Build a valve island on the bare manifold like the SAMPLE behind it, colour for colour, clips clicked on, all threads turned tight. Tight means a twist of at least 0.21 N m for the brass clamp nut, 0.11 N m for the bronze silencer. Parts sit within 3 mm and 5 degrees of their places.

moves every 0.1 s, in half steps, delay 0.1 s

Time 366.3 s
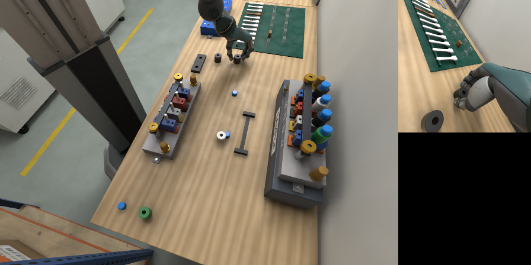C559 R534627412500600500597500523028t515525624i521569625m504567625e492488398

Rt500503500i500496500m500495500
Rt500504500i500496500m500495500
Rt500499500i500496500m500501500
Ri500496500
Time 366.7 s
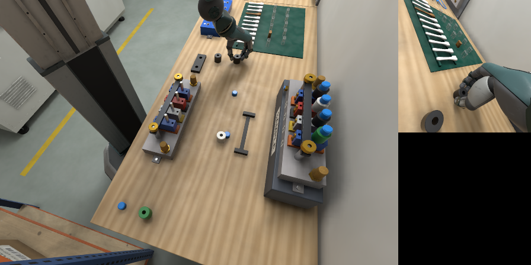C559 R534627412500600500597500523023t515526625i521564625m504564626e492487398

Ri500498500
Rt501507499m500496499
Rt501512498i500497499m500495499
Rt501508499i500499499
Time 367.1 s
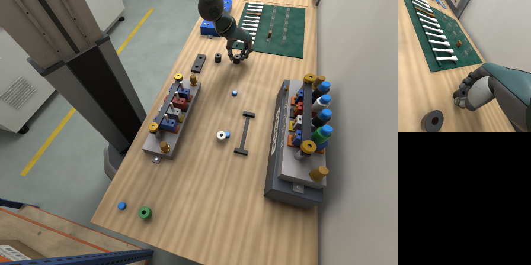C559 R534627412500600500597500523022t515527624i521563625m504563625e492488398

Rt500507499i500497499
Rt500508498i500495498
Rt500509498m500496499
Rt500510498i500494499m500495499
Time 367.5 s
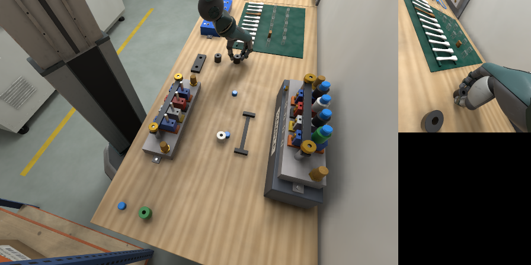C559 R534627412500600500597500523021t516527624i521563625m504563626e492488398

hold
R495492497m500495498
R489480490500502500500t500511497
R478470477500504500500i499494498
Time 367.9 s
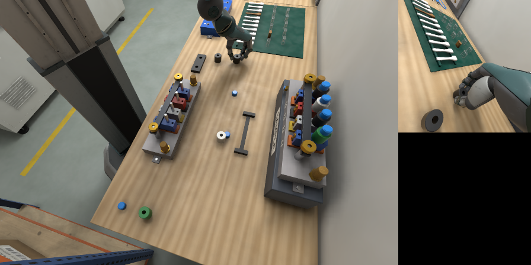C559 R533624411500600500598500522020t516528624i521563625m504563626e492485398

R458466457500508500500
R442466440500510500500t500512497i499493498m501494498
R436464434500514500500t500513497
R433462432500514500500
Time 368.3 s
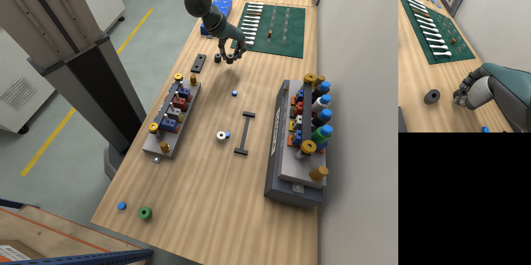C559 R521617399500600500599500514020t516528624i521563625m504563626e492477392

R433462430500516500500
R432464428500516500500
R432464428500518500500
R433464430500518502500
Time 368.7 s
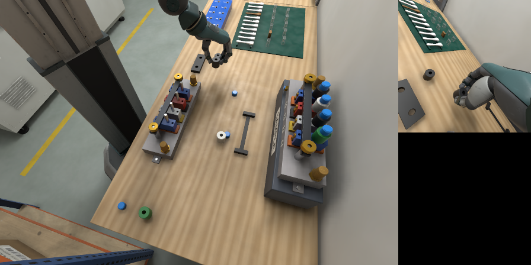C559 R509610386501600500600499503020t515528624i521563625m504563626e491470382

R433464430499520502500
R432462428498522500500
R432462428500524500500
R435466432500524500500
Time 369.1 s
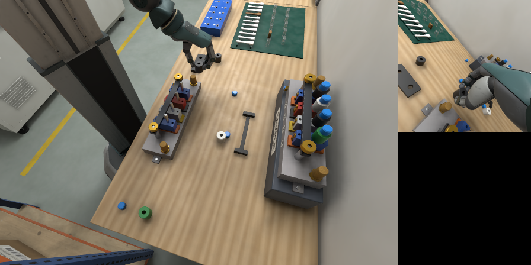C559 R494602372500600500599500488020t515528624i521563625m504563626e489465369

R438468435500524502500
R451480446499520502500
R468500465500514500500
R483510482500508500500
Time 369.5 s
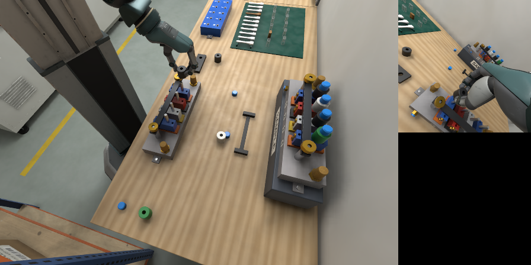C559 R484598362500600500596500473020t515528624i521563625m504563626e486463357

R494508491
hold
hold
hold
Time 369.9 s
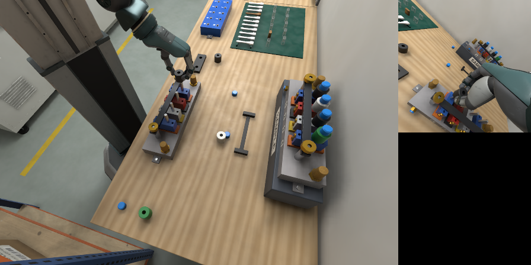C559 R484599361500600500596500472020t515528624i521563625m504563626e486464356

R500500500
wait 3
R500504498498498500500
R501506498
R501506498
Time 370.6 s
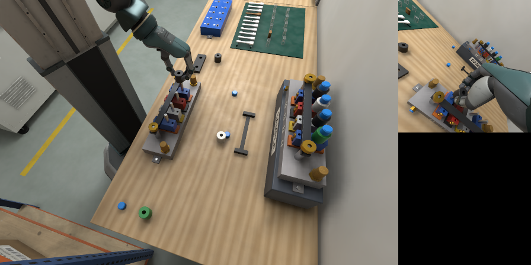C559 R484600361500600499596500473020t515528624i521563625m504563626e487465356

R501504498
R501504496
R503504495
Rt499513496m500493497
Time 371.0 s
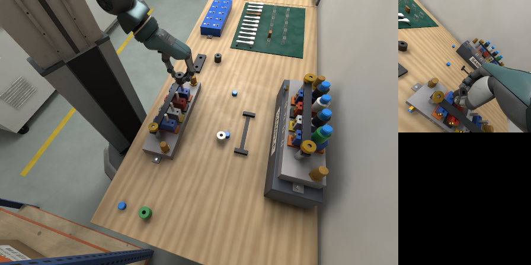C559 R484601360499600499596500473020t515528624i521563625m504563626e487466355

R501502498
R500502498
R500504500
R498504500
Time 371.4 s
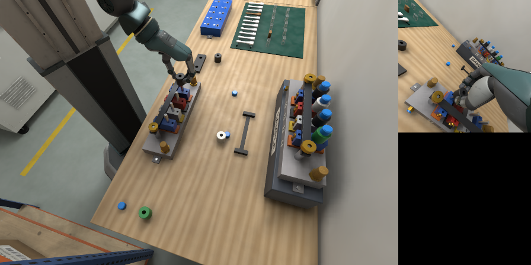C559 R484602360499600499596500473020t515528624i521563625m504563626e487467355

R498504500
R498506500
R500510500
R500510500
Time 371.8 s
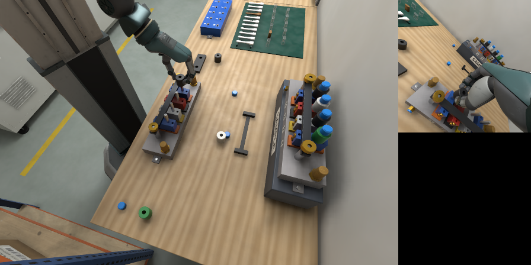C559 R484603360499600499596500473020t515528624i521563625m504563626e487468355

R500510500
R500508500
R500510500
R498510500
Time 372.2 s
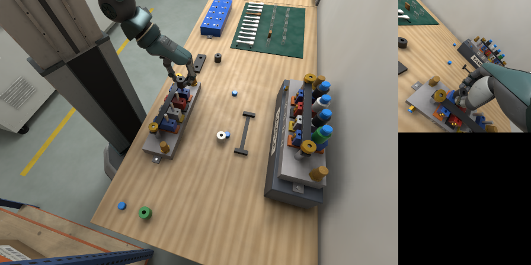C559 R484605360499600499596500473020t515528624i521563625m504563626e488471355

R498510500
R500508498
R500508498
R500510500
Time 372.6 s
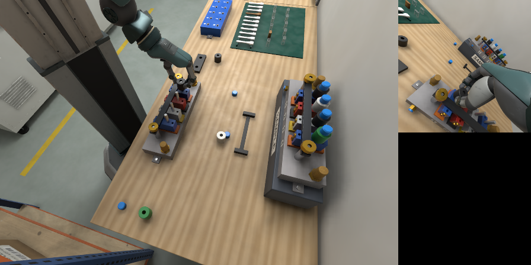C559 R484607360499600499596500473020t515528624i521563625m504563626e488473355

R500510500
R500510500
R500508498
R500508500
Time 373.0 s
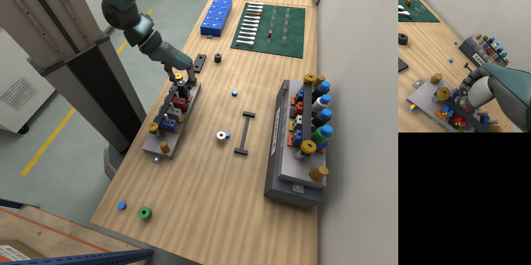C559 R484609360499600499596500473020t515528624i521563625m504563626e489475355

R500506500
hold
hold
Rt500509498i500495498m501495498
Rt500503499i500498499m500498499
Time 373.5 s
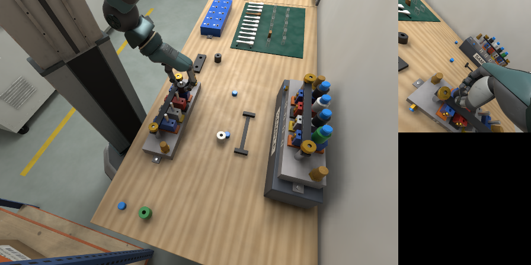C559 R484610360499600499596500473020t515527624i521562625m504563625e489476355

Rt500499500i500501500m500501500
Rt500497500i500504500m500503500
Rt500496500i500505500m500505500
Rt500490500i500512500m500513500
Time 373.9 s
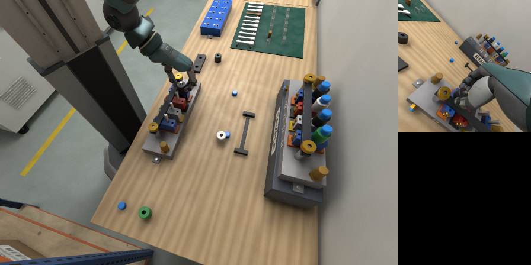C559 R484610360499600499596500473025t514525624i521565625m504565625e489476355

Rt501494500i500509500m500510500
Rm500506500
Rm500501500
hold
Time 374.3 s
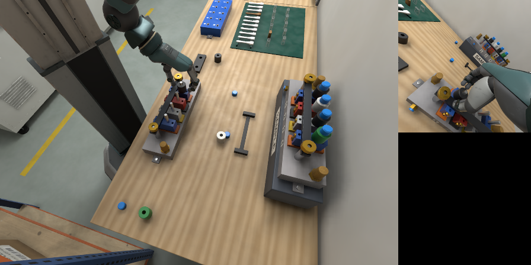C559 R484610360499600499596500473042t515518624i521575625m504576626e489476355

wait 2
R500498500
R500482500
R501464496500502500500
R515454480500506500500
R531462459500510500500
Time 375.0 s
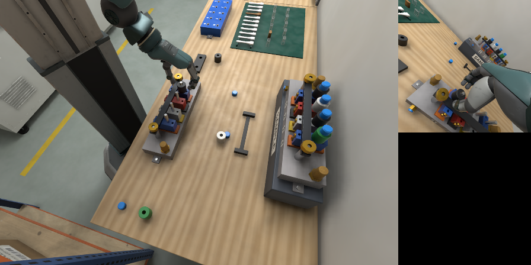C559 R485604358500600499596500471042t515518624i521575625m504576626e487469354

R547490441500514500500t500501500
R556520428500516500500
R560538425500516500500
R560542425500514500500
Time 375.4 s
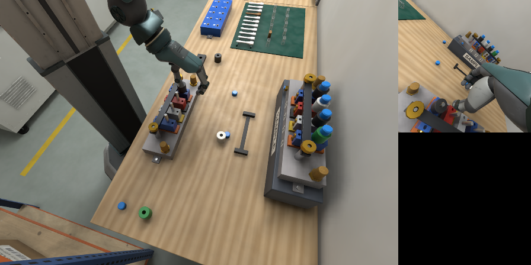C559 R495605347499600499593500462042t515519624i521575625m504576626e484467346

R558542426500512498500
R556542426500512498500
R554542429500512498500
R550538436500510500500
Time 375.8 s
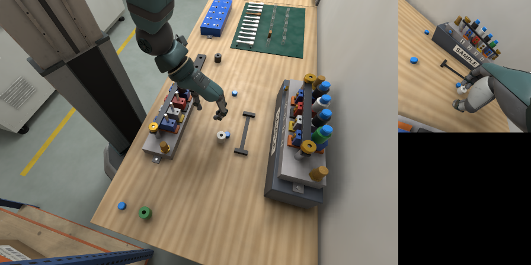C559 R507614332500600500589500454042t515519624i521575625m504576626e483474340

R536532454500506500500
R520526472
R507516488
R501506496
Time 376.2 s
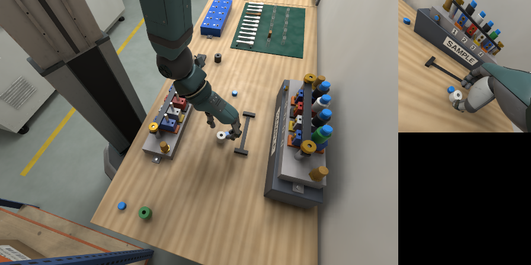C559 R514621323500600500587500451041t515519624i521575625m504576626e482480337

R500500498
hold
hold
hold
R500512500
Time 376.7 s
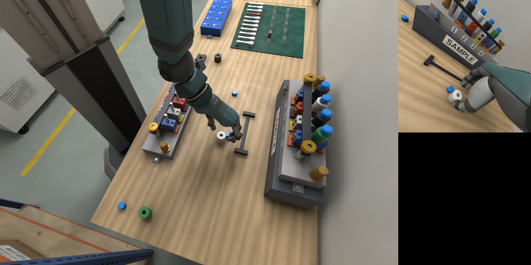C559 R514621323500600500587500451041t515519624i521575625m504576626e482480337

R500522500
R498528499
R500524498
R498516499
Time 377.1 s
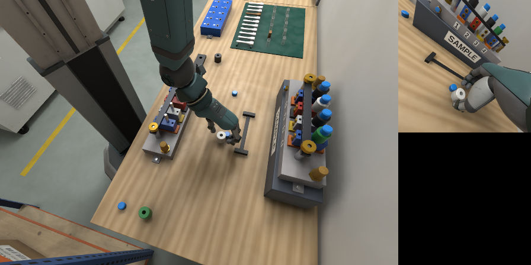C559 R514626323500600500587500451041t515519624i521575625m504576626e483485336

hold
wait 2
R500500500t500505500i500496500m500494499
hold
Ri500496500m500495500
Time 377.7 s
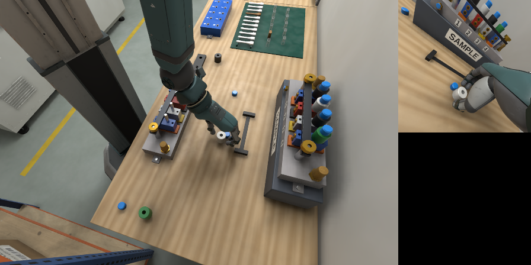C559 R514627323500600500587500451037t515521624i521573625m504572625e483486336

Rt500504500i500496500m500496500
Ri500496500m500496500
Rt500504500i500496500m500495500
Rt500504500i500496500m500496500
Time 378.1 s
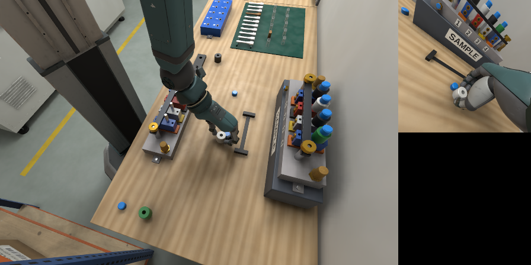C559 R514627323500600500587500451026t516526624i521567625m504566625e483486336

Rt500504500i500496500m500496500
Rt500499500i500501500m500495500
Rt500502500i500499500m500499500
Rt500508498i500496499
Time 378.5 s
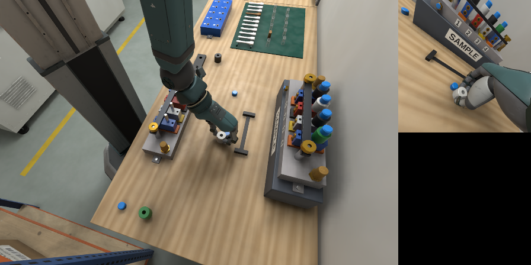C559 R514627323500600500587500451023t516526625i521566625m504563626e483486336

Rt500511497i500494499m500499499
Rt500508498i500496499
Rt500508498i500495498m500497498
hold
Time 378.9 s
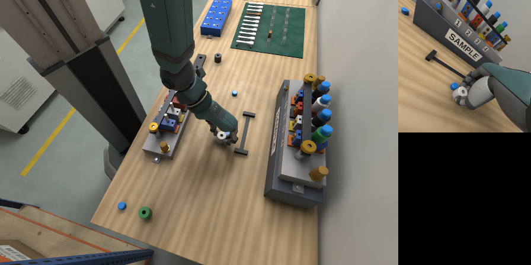C559 R514627323500600500587500451021t515529624i521565625m504564625e483486336

hold
hold
Rt501509498
R500490500i499494499
R500474500
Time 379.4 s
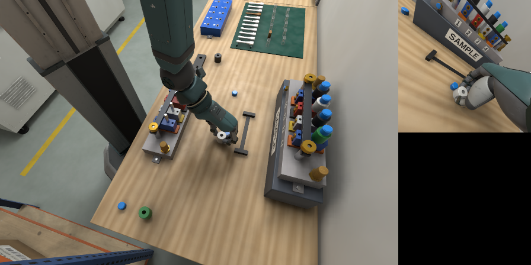C559 R514626323500600500587500451021t516529624i521565625m504564625e483485336

R490456509m501497499
R471446524t500510497
R452444539500498500500i500493498
R442446548500496500500t500511497m500496499
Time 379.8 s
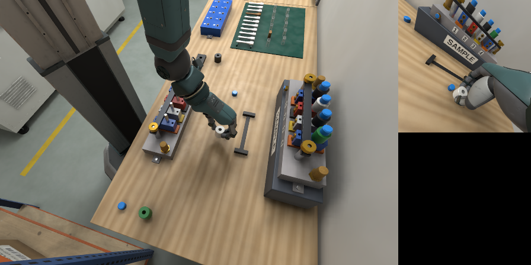C559 R508616327500600500587500451021t516529624i521565625m504564625e482475338

R437448551500496500500i500492498
R433450554500496500500t501511497
R434450556500494500500
R436450555500494502500
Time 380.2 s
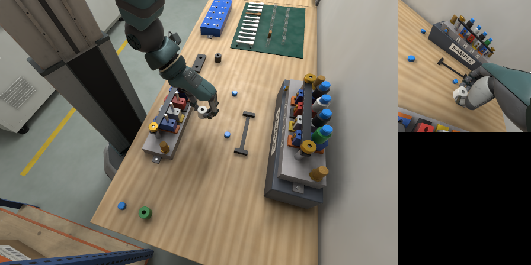C559 R495605338501600499589499454020t516529624i521565625m504564625e481466341

R437454553500494502500
R438462551500494500500
R451480541500494500500
R469502526
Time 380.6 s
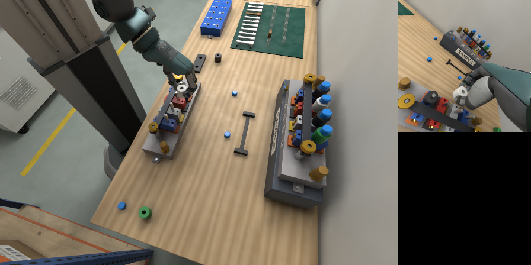C559 R483597348500600499591499458020t516529624i521565625m504564625e481462345

R485514514
hold
hold
hold
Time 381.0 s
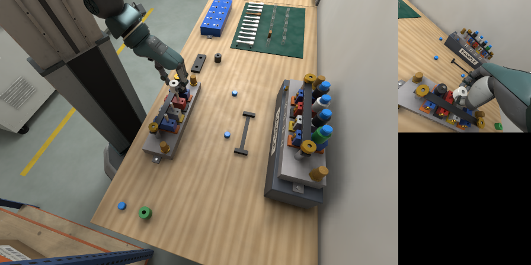C559 R480599350500600500591500459020t516529624i521565625m504564625e482465345

hold
hold
hold
R500504500501502498500
R502506500501504498500
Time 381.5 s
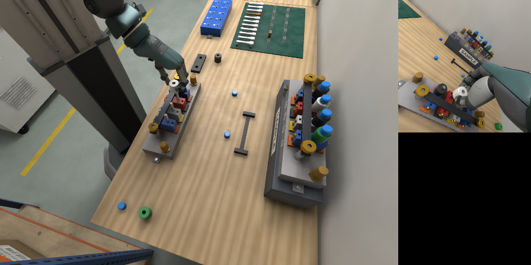C559 R480599350501600500591499458020t516529624i521565625m504564625e483465345

R501506498
R501504496
R501504496
R501504498
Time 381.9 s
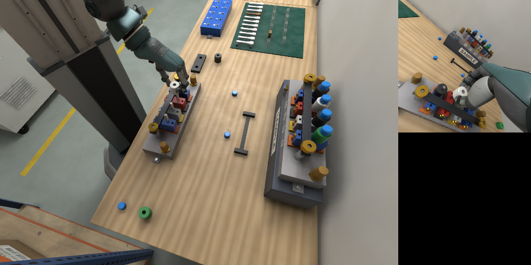C559 R481601350501600500590499457020t516529624i521565625m504564625e483466344

R501504498
R501502498
R501502498500502500500
R500502498
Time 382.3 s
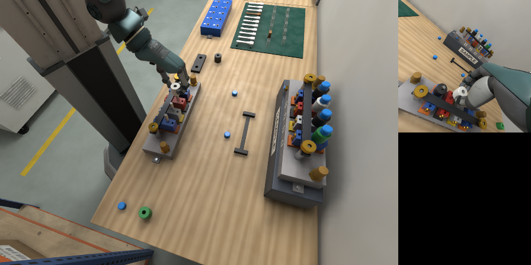C559 R481601349501600500590499456020t516529624i521565625m504564625e483467344

R498504500500500500500
R499506502
R499508502
R500508500
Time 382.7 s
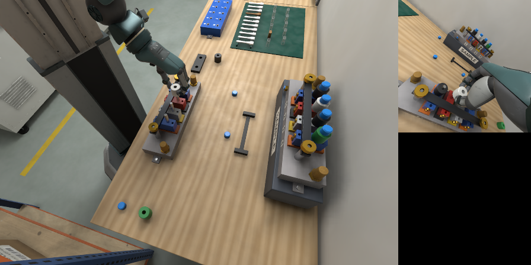C559 R481602349501600500590499457020t516529624i521565625m504564625e483469344

R500508500
R500508500
R500510500
R500510500
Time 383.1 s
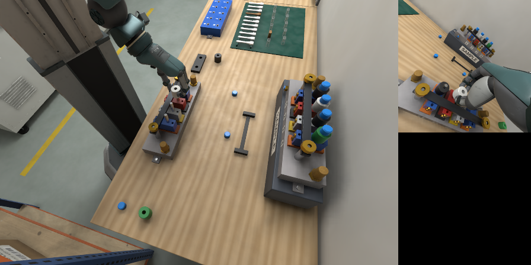C559 R481604349501600500590499457020t516529624i521565625m504564625e484471344

R500510500
R500508500
R500508500
R500510500
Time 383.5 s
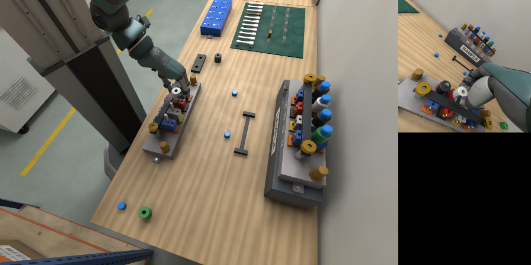C559 R481606349501600500590499457020t516529624i521565625m504564625e484473343

R500510500
R500510500
R500508500
R500508500
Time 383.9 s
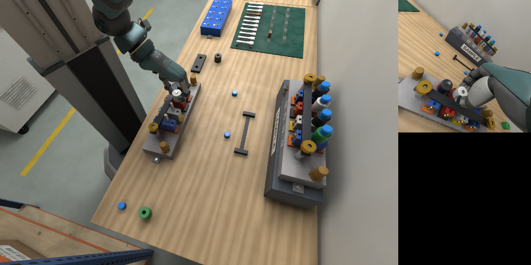C559 R481609349501600500590499457020t516529624i521565625m504564625e485475343

R500510500
R500508500
hold
hold
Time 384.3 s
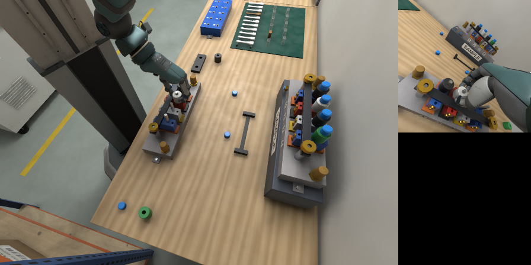C559 R481610349501600500590499457021t516528624i521565625m504564625e485477343

Rt501506499i500496499m500498499
Rt500501500i500499500m500499500
Rt500498500i500502500m500502500
Rt500496500i500504500m500505500
Rt500491500i500510500m500511500
hold
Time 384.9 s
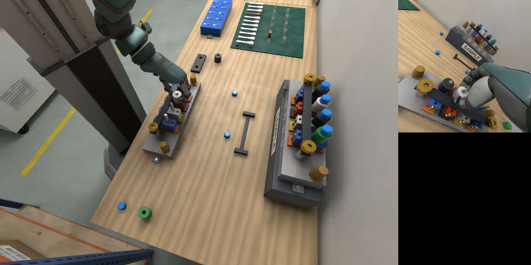C559 R481610349501600500590499457035t516522624i522572625m504572625e485477343

Ri500505500
hold
hold
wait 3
R498490500
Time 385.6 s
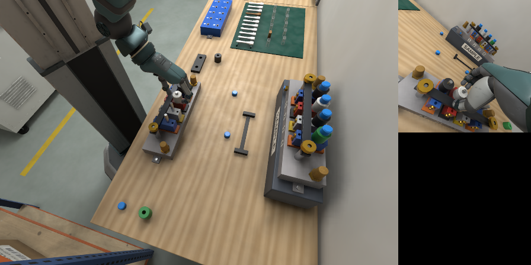C559 R481610349501600500590499457042t516518624i522575625m504575625e485477343

R499470502
R508456516500494500500
R523456542500482500500
R535472565500472500500
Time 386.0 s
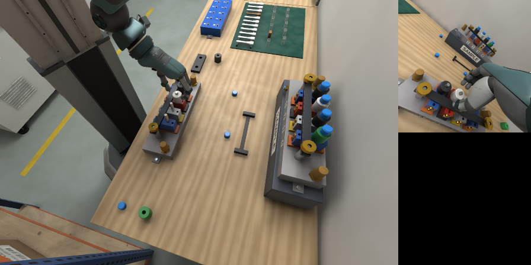C559 R483603353501600500592499462042t516518624i522575625m504575625e485468348

R543496582500466500500
R547516589500466500500
R548526593500466500500
R549528595500466500500
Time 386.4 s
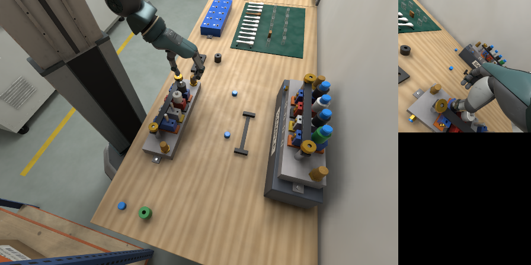C559 R492604370501600500599499485042t516518624i522575625m504575625e490468367

R549530595500468502500
R548530593500470500500
R546530592500472500500
R546530592502474500500
